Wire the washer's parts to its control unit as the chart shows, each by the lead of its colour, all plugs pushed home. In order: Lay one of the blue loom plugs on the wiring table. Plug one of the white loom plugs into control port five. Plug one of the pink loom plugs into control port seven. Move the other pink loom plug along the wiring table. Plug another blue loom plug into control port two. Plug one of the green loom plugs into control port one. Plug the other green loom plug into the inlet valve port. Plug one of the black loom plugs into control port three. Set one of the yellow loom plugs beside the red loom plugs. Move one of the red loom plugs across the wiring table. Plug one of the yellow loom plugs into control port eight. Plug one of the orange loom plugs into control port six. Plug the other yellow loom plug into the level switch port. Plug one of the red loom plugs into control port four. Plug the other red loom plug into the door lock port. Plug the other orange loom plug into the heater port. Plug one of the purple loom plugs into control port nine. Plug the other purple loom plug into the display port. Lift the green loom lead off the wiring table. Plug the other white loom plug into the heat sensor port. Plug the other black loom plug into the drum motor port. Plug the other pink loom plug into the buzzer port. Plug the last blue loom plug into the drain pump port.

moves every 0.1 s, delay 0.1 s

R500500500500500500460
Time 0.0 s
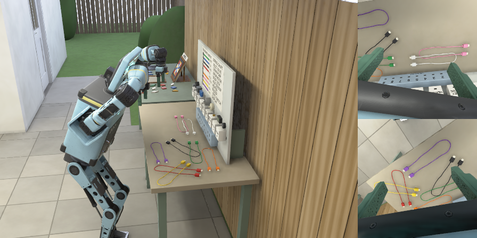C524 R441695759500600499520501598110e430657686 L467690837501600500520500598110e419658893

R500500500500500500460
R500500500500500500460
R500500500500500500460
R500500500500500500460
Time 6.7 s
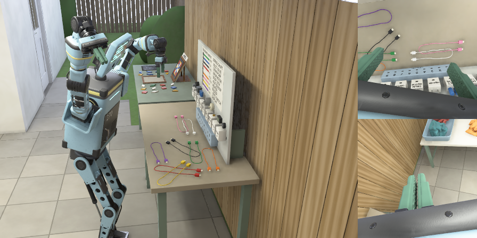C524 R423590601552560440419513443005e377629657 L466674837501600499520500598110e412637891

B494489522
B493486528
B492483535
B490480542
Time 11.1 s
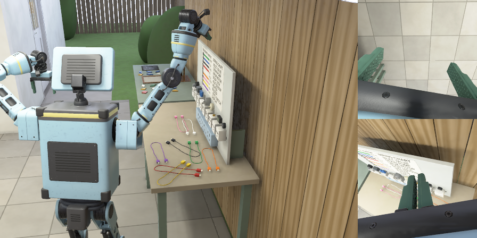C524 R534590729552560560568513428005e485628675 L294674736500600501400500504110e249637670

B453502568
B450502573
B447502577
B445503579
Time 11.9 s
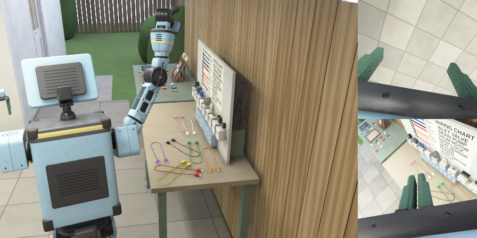C524 R485590747520560577593513466005e464628677 L267674646500600501409501459110e256637565

B446502578
B448502575
B451502571
B455502566
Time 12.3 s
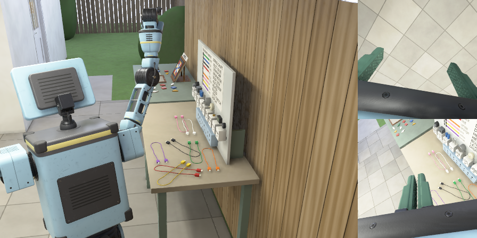C524 R459590747501560580598513489005e455628674 L270674598500600501420501439110e278637518

B458503561
B463503554
B468502547
B473502539
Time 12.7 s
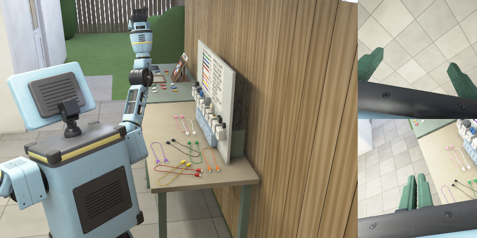C524 R439590743487560579599513506005e448628671 L280673563499600501432501426110e300637488

B479502531
B485502522
B491501514
hold
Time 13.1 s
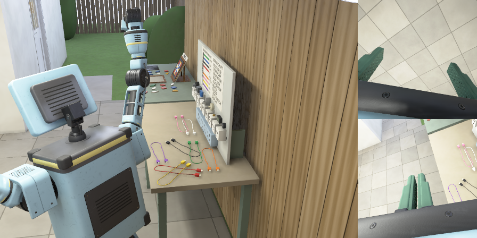C524 R430590740480560577598513515005e445628669 L286673547499600501439500421110e311637476

hold
B500500500
B499499501
B496497501
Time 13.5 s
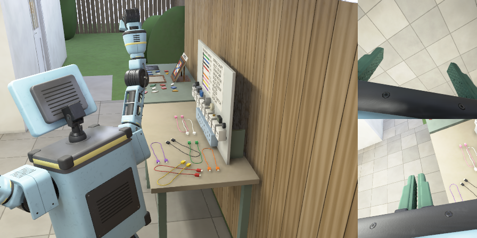C524 R429590741480560577598513515005e445628670 L286674547499600501439500420110e311637476

B493494500
B490491500
B487488500
B484485500
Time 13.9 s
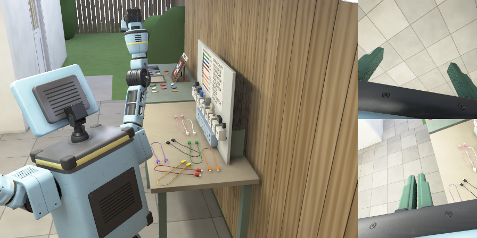C524 R433590740480560577598513515005e451628670 L291674547499600501440500420110e316637476

B481481500
B479479500
B476477500
B473474500
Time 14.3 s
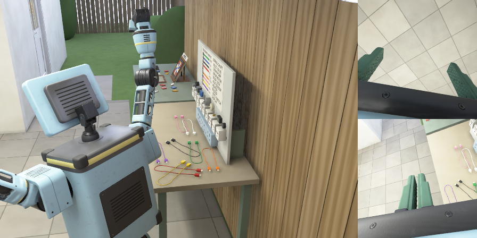C524 R445590742480560577598513515005e463628672 L303674549499600501439500420110e329637478

B471472501
B469470501
B467468500
B466466500
